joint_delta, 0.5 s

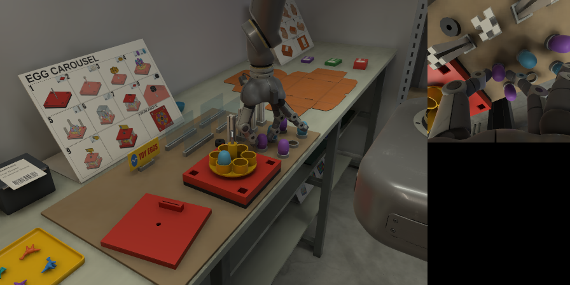R joints 19 45 -13 108 6 34 70, 507 -260 851, -2 -3 -100, -48 -88 3, 26, tips 0 -26 176, 30 122 159, 0 23 179, -30 119 162. Torso joints 820. Base. Camera 87 510 1314, 53 -70 -48, -81 -59 -4

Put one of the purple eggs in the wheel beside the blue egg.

R495487496504495511500484t500505498i500488509m500491496r500492506
